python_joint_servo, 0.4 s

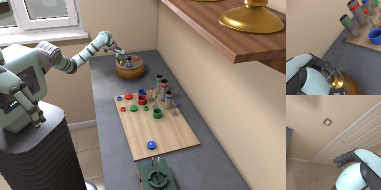R joints 124 67 -70 69 135 -121 72, 496 -261 632, 0 0 -100, 100 0 0, 81, tips 13 -10 103, 18 89 104, 3 90 105. L joints -19 39 68 100 88 -107 15, 163 690 170, 1 0 -100, -88 -48 -1, 16, tips 13 -24 104, 20 -53 105, 6 -51 105. Torso joints 353. Base. Camera 841 -446 920, -33 71 -62, 91 42 0
right.servo_j([2.160, 1.167, -1.229, 1.208, 2.353, -2.111, 1.265])
right.gripper.move(0.081)
right.move_thumb(0.013, -0.010, 0.103)
right.move_index(0.018, 0.089, 0.104)
right.move_middle(0.003, 0.090, 0.105)
left.servo_j([-0.336, 0.675, 1.192, 1.739, 1.537, -1.863, 0.268])
left.gripper.move(0.016)
left.move_thumb(0.013, -0.024, 0.104)
left.move_index(0.020, -0.053, 0.105)
left.move_middle(0.006, -0.051, 0.105)
torso.move(0.353)
base.move(0.000, 0.000, 0.000)

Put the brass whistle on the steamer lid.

right.servo_j([2.157, 1.168, -1.228, 1.210, 2.352, -2.109, 1.265])
left.servo_j([-0.339, 0.737, 1.282, 1.546, 1.498, -1.829, 0.158])
left.gripper.move(0.001)
left.move_thumb(0.014, -0.032, 0.102)
left.move_index(0.019, -0.048, 0.103)
left.move_middle(0.005, -0.047, 0.103)
